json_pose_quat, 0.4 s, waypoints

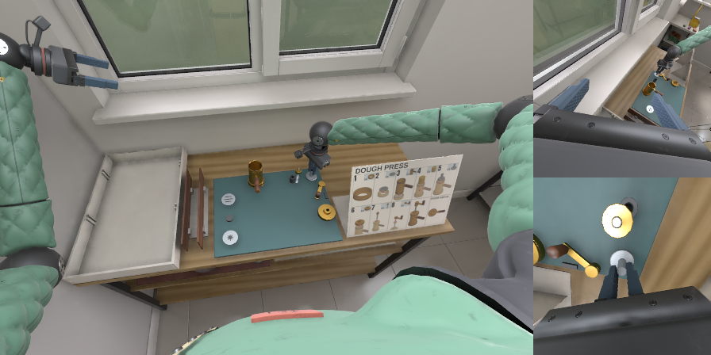R 695 -370 58, 0 0 -100, 94 34 0, 16. L 867 251 484, 28 -81 -51, -95 -31 -2, 110. Camera 137 -21 850, 58 -15 -80, -25 -97 0
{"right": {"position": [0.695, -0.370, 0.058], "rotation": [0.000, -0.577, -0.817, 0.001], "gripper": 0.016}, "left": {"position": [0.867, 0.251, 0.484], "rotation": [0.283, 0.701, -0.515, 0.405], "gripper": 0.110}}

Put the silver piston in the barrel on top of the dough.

{"right": {"position": [0.695, -0.371, 0.068], "rotation": [0.001, -0.575, -0.818, 0.001], "gripper": 0.000}, "left": {"position": [0.867, 0.252, 0.484], "rotation": [0.283, 0.701, -0.514, 0.406]}}
